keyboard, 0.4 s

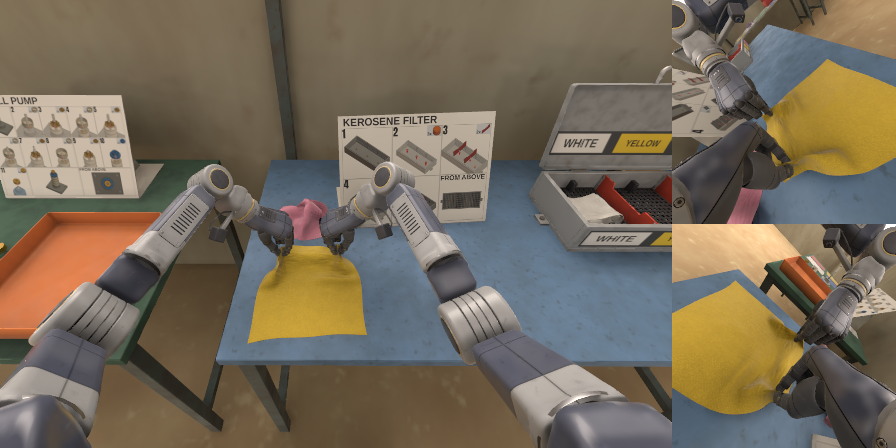R 3 577 480, 0 100 5, -100 0 -3, 0, tips 15 37 125, 17 50 125, 7 44 64, -10 41 58, -21 40 52. L -139 578 475, 0 100 4, -100 0 -3, 0, tips 15 -42 125, 16 -57 125, 6 -44 68, -10 -40 60, -21 -40 55. Base. Head 0 45. Camera 616, 0 71 70, 100 0 0

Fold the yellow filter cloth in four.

R> r26 s23 i3 middle 0 0 -1 ring 0 2 -1 L> a4 r27 s22 i4 middle 0 0 -3 ring 0 -1 -2 little -1 0 -3
